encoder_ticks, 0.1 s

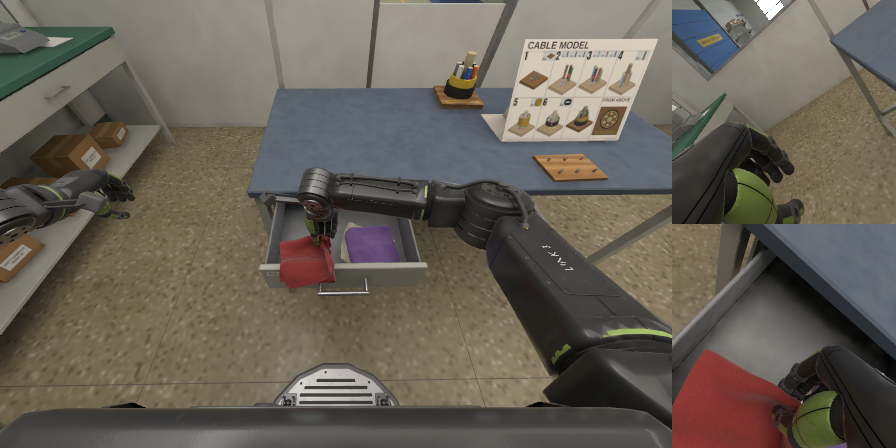R joints 73 8 -91 83 58 -82 77, 461 52 767, -36 0 -93, 93 1 -36, 0, tips 16 45 121, 21 60 125, 4 60 124, -12 58 122, -27 58 109. L joints 74 97 -82 120 45 -40 56, 455 458 918, 30 5 -95, -94 -16 -30, 25, tips 15 -27 124, 21 -67 125, 4 -67 125, -13 -68 121, -27 -70 109. Torso joints 350. Base. Head 0 52. Camera 97 3 1312, 62 0 -79, 0 -100 0
2882,2138,1018,2995,2709,1121,2929,0,16,45,121,21,60,125,4,60,124,-12,58,122,-27,58,109,2885,3157,1114,3411,2556,1593,2680,25,15,-27,124,21,-67,125,4,-67,125,-13,-68,121,-27,-70,109,350,0,0,2048,2047,2639

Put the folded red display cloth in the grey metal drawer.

2868,2131,1010,2966,2694,1142,2917,0,17,57,116,21,50,122,4,57,123,-12,57,122,-27,58,109,2885,3157,1114,3411,2557,1593,2680,25,15,-27,124,21,-67,125,4,-67,125,-13,-67,121,-27,-70,109,350,0,0,2048,2047,2638
